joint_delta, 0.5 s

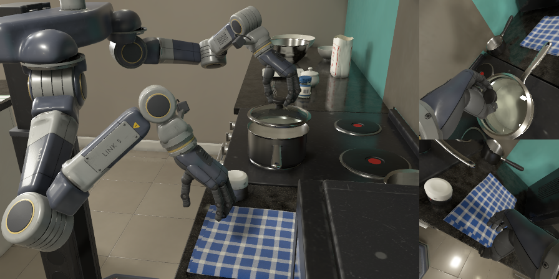R joints 72 54 -64 119 51 -102 25, 413 -292 990, -16 0 -99, 99 -1 -16, 55, tips 15 12 124, 21 82 125, 4 82 125, -12 82 122, -27 84 109. L joints 33 83 -63 92 62 -86 31, 558 102 1095, 0 0 -100, -94 34 0, 31, tips 15 -24 124, 21 -69 126, 5 -70 125, -12 -63 122, -28 -65 109. Torso joints 589. Camera 550 -954 1436, -16 90 -40, 99 17 -2

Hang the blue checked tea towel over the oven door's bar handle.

R539440439499437549462500t500501500i500500500m500500500r500500500l500500500 L507475485515479513504485t503469488i500520494m501513495r500500500l500500500
